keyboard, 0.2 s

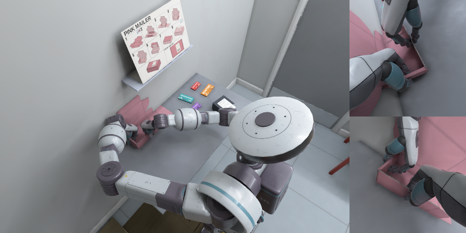R -246 1317 810, 0 100 -3, -79 2 62, 0, tips 21 48 152, 29 66 155, 6 66 154. L -376 1326 767, -21 93 -30, -54 -37 -76, 7, tips 23 -44 152, 29 -69 152, 7 -73 152. Base. Camera 2212, -4 81 59, 100 5 0

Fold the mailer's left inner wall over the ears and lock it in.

R> thumb 0 -1 1 middle 0 -1 -1 L> r1 s1 i8 l5 x7 thumb 0 1 0 index 0 -1 0
